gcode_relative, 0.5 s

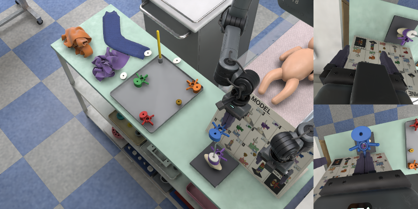R 380 -40 282, 35 0 -94, 0 -100 0, 6. L 388 182 236, 0 0 -100, 0 -100 0, 94. Base. Camera 949 312 1504, -31 -42 -85, -73 68 -7

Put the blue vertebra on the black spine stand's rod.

T1 G91 G1 X4.7 Y13.7 Z-32.7 A0.0 B0.0 C0.0 S0.0
